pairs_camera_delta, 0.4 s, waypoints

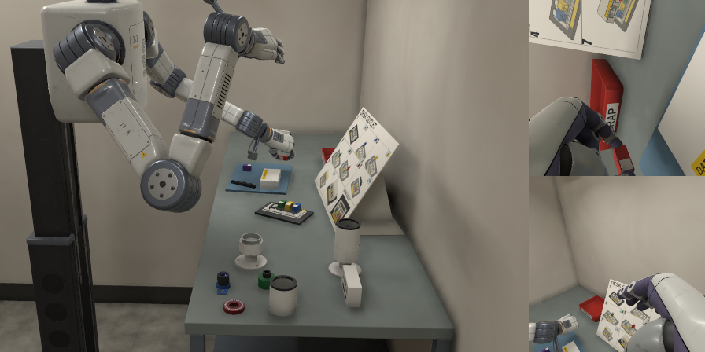R -33 -273 1351, -21 33 92, 85 -41 33, 96, tips 15 -12 123, 21 106 124, 4 106 125, -13 107 122, -28 104 102. L 67 -67 2037, 7 42 90, -99 -5 10, 13, tips 16 -28 124, 15 -67 125, 7 -45 63, -10 -42 56, -22 -41 51. Base. Camera 700, 2 -94 -34

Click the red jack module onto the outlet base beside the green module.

R: position x=+0 y=+0 z=+0 | L: position x=-7 y=+10 z=-72 rotation rx=-19.0 ry=-14.0 rz=-5.8 grip=-13 thumb thumb_x=+2 thumb_y=-20 thumb_z=-6 index index_x=+3 index_y=+19 index_z=-6 middle middle_x=+0 middle_y=+0 middle_z=+0 ring ring_x=-1 ring_y=+0 ring_z=+0 little little_x=+0 little_y=+0 little_z=+0
